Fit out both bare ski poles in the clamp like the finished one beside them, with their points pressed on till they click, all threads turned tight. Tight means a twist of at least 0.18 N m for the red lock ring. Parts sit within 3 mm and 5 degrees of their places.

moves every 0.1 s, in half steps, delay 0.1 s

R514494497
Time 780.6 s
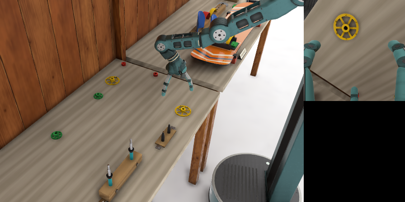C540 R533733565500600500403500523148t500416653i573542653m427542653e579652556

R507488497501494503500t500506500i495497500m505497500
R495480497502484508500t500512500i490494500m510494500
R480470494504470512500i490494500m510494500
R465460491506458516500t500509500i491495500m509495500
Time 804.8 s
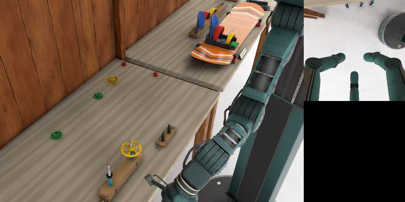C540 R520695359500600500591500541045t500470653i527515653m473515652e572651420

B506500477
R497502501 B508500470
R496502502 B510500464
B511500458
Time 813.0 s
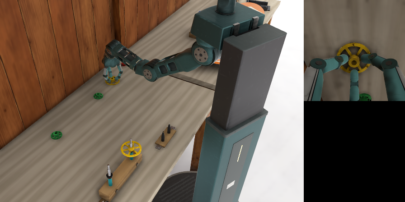C540 R449757616500600500542500409031t500477653i520512652m478512652e506705558

R500504500t500505500i496498500m504498500
Rt500505500i496498500m504498500
Rt500505500i496497500m504498500
Rt500503499i497498499m503498499
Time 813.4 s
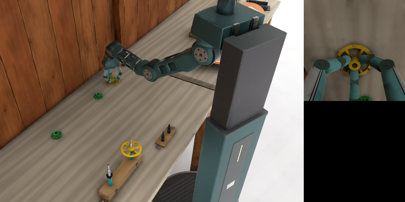C540 R448759616500600500543500410022t500482653i517510653m482510653e506705558

Rt500507496i491495495m509495495
Rt500512493i485491491m515491491
Rt500513493i484491490m516491491
R500498500t500509495i488493493m511494494
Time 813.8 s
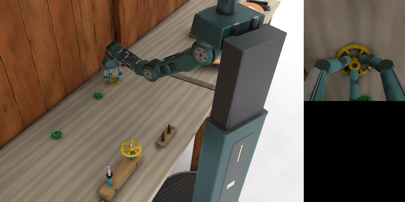C540 R448759616500600500543500410019t500484652i516509652m484510652e506705558

R500490500500498500500t500508496i489494494m510494495
R501480496500494500500
R500470471500492500500
R500464442500488500500
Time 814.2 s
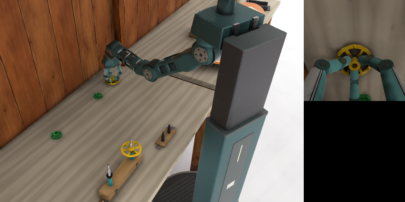C540 R448757616500600500544500410019t500484652i515509652m483510652e507705558

R502460415500484500500t500509496m511493494
R501458397500482500500t500510495i487493493m513492493
R501458383498482499500t500512495i485492492m515492492
R501460376498480499500t500512494i485491491
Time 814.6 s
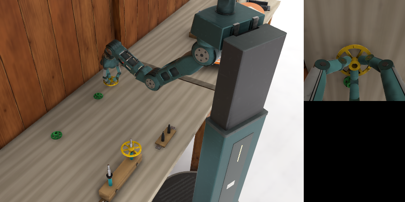C540 R448748599500600501554501416019t500484652i515509652m484509652e509714549

R501464371498478499500
R503466370498478499500
R501468369498478499500
R502470367498476499500
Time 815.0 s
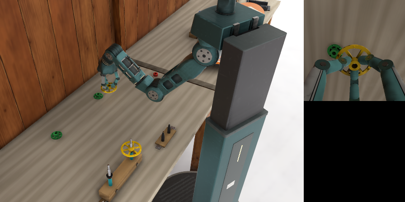C540 R449740573499600501566501425018t500484652i515509652m484509652e511720536

R501472369498476499500
R499472367498476499500
R499474367498476499500
R502476367498476499500
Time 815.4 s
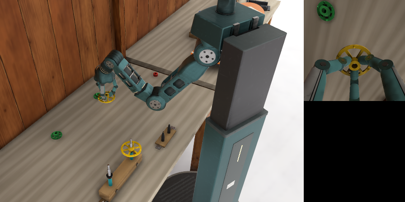C540 R449734545499600501578501437018t500484652i515509652m484509652e510722524

R502476367498476499500
R501476369498476499500
R503476370498478499500t500508497i490494495m511494495
R503476370498478499500
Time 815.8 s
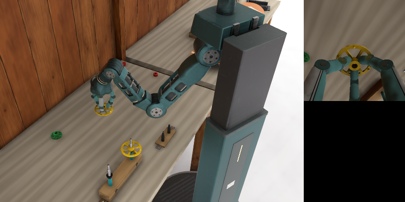C540 R450729516500600500588500452018t500484652i515509652m484509652e508721511

R505478369498478499500
R508478369500480500500
R511480368500482500500
R513478369498482499500
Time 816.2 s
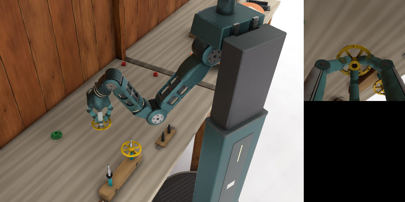C540 R451724488500600501594500467019t500484652i515509652m483510652e507718496

R516478371498484499500
R520478372497486501500
R527478376499490502500
R531480384500492500500
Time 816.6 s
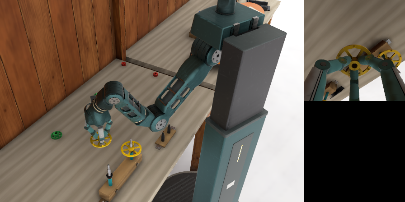C540 R455720460500600500598500478019t500484652i515509652m483510652e507712480

R533484397500494500500
R530490412497496501500
R522498438497498501500
R513504466
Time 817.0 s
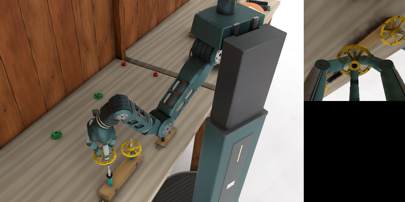C540 R461716438500600500599500483019t500484652i515509652m483510652e511706467

R506502484
hold
hold
hold
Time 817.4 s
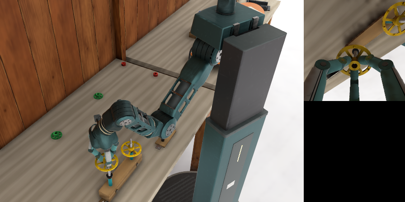C540 R463717433500600500599500483019t500484652i515509652m483510652e513705465

hold
R505506496
R510514492
R509528494
R504538498
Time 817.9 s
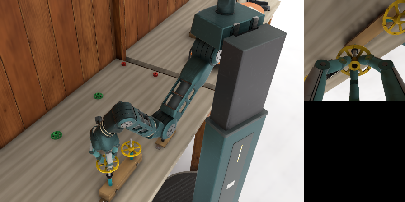C540 R464719432500600500599500483019t500484652i515509652m483510652e514705465

R502544501
R500538500
R500522500
hold
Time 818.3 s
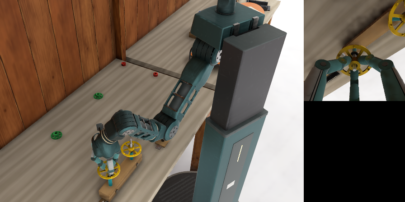C540 R464727431500600500599500483019t500484652i515509652m483510652e516710467

hold
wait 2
R500514500
R500528500
R502530501
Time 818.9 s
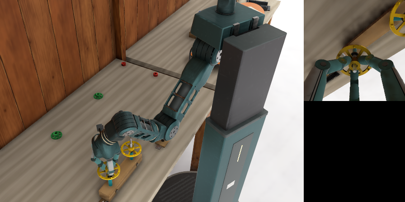C540 R464728431500600500599500483019t500484652i515509652m483510652e517710468

R500524500
R500518500
R500512500
hold
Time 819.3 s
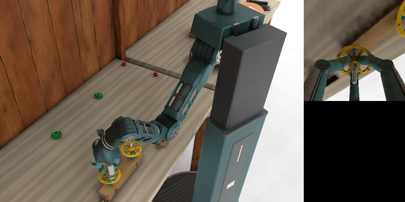C540 R464734431500600500599500483019t500484652i515509652m483510652e518713470

Rt500509496m511492494
Rt500510495i487493493m513491492
Rt500509496i489494495m511492494
Rt500507497i491495496m509494496
Rt500502499i497498499m503498499
R500500500t500499500i501500500m499500500
R500498500t500499500i501501500m499501500
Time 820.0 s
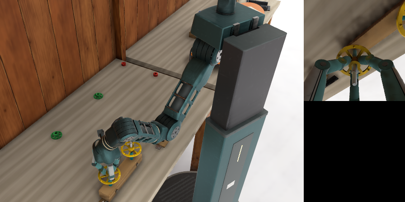C540 R464734431500600500599500483020t500483652i516509652m483510652e518713470

R500494500t500498500i502501500m498501500
R500484500t500498500i502501500m498501500
R500472500500502500500t500493500i505503500m495503500
R502460501500504500500t500488500i509505500m491505500
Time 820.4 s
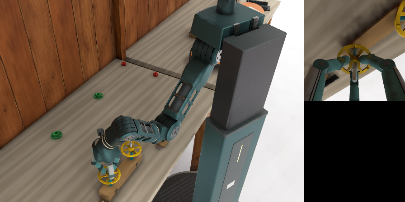C540 R464732431500600500599500483025t500481652i518510652m481511652e518712469

R499452504500504500500t500484500i513508500m487508500
R489448519500504500500t500482500i516509500m484509500
R478450541t500482500i517510500m483510500
R466458562t500482500i517510500m483510500
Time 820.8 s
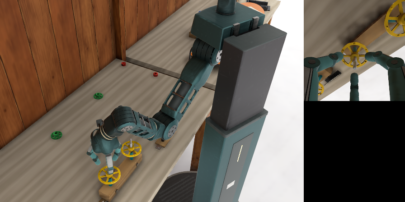C540 R463722434500600500598500480059t500462653i532519652m467519652e515708467

R462466576t500482500i517510500m483510500
R461478587t500482500i517510500m483510500
R463490595t500482500i517510500m483510500
R466504605t500482500i517510500m484509500
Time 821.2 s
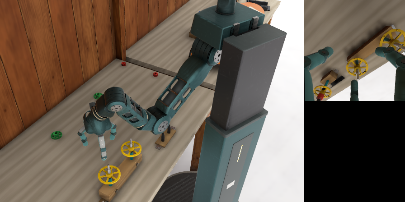C540 R455716451500600499598500480105t500440653i552530653m447531653e508707473

R474512612t500483500i516509500m484509500
R481520622502502501500t500487500i513507499m488507499
R491524629502506501500t500490499
R499526631500512500500
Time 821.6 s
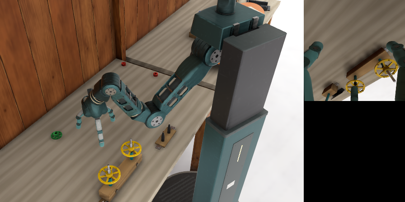C540 R450719475500600500598500479147t500419653i571541653m428541653e504712487

R507526630501514498500
R515528630501518498500
R521528627500522500500
R525530629502524501500
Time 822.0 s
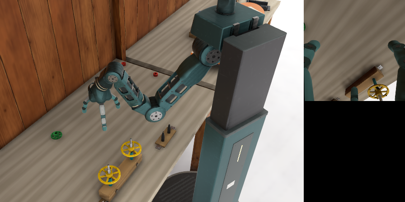C540 R452724503500600499595500468148t500415652i572542652m427542652e506719503

R526532628503524499500
R526536628501526498500
R525536625500528500500
R524538624502528501500
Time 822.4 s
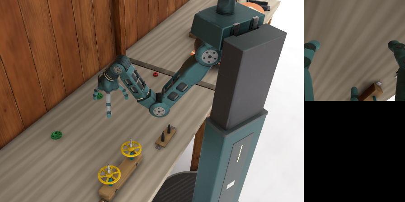C540 R457732530500600499587499451148t500415652i572542652m427542652e513725517

R522538625503528499500
R520538626503528499500
R520538626500528500500
R517534626500526500500
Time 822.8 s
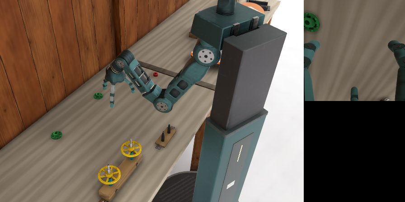C540 R462740557500600500575499434148t500415652i573542652m427542652e519727528

R515530630502526501500
R514524631502526501500
R512518630503526499500
R511510632503524499500
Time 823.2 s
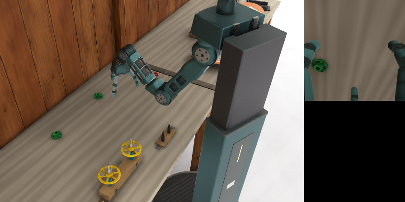C540 R465746585500600499561499420148t500415652i573542652m427542652e521725539

R511504632502522501500
R510500634503522502500
R508500633503520502500
R509502631503516499500
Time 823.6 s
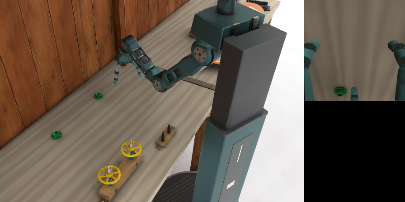C540 R468747617500600499545499411148t500415652i573542652m427542652e518715557

R509504624503514499500
R506506595502510501500
R502506562502506501500
R500504529
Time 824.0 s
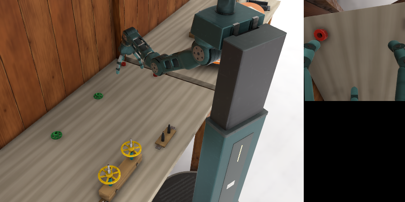C540 R470749636500600499538499407148t500415652i573542652m427542652e516704568

hold
hold
R498498499
hold
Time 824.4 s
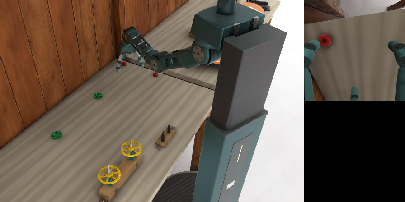C540 R470749639500600500537500407148t500415652i573542652m427542652e516701571

hold
R498514499
R498528499
R500534500
R500528500
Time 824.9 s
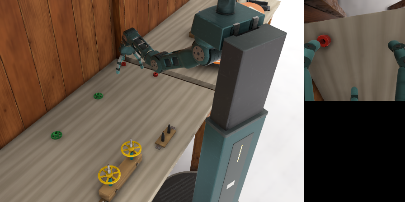C540 R470752639500600500537500407148t500415652i573542652m427542652e516702570

R500520500
R500512500
R503506495
R508504488t500501501
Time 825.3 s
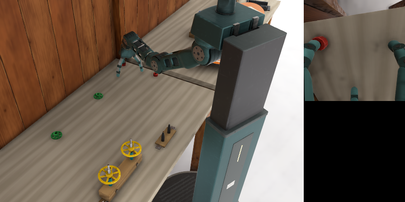C540 R469756639500600500538500407148t500415652i573542652m427542652e516702570

R513502480
R520502470
R525502462t500503501
R529502457
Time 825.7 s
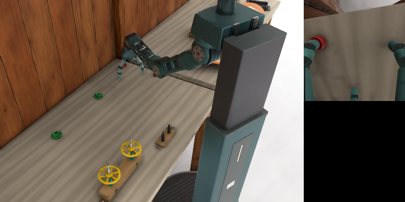C540 R472756635500600501537501407148t500414652i573542652m427542652e519708566

R530502455t500504501
R530502455
R525502459t500503501
R522502464
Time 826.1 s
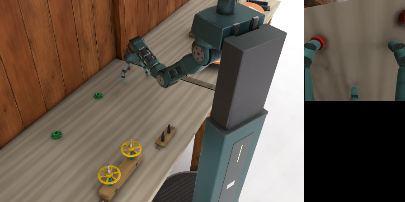C540 R478756626499600501537501407148t500416652i573542652m427542652e524717559

R517502475
R511504483
R506504492
R502500497
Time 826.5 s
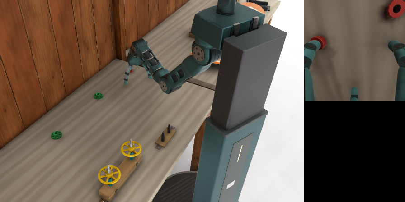C540 R482756621500600501538501407148t500416652i573542652m427542652e527721555

R499484502498502499500
R495470511t500502501
R483468539498504499500t500499500
R474478564498506499500
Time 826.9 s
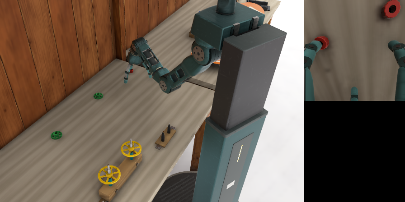C540 R482753621500600501537501407148t500418653i573542652m427542652e526720556

R470488574500508500500
R475496567500506500500
R480498552502504501500
R487498534502504501500
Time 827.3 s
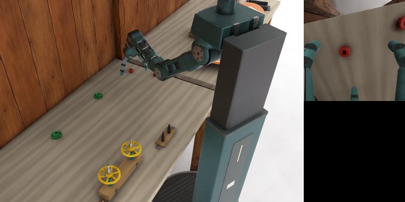C540 R476751635501600499532499405148t500416653i573542652m427542652e520708567

R493498517
R497498508
hold
hold
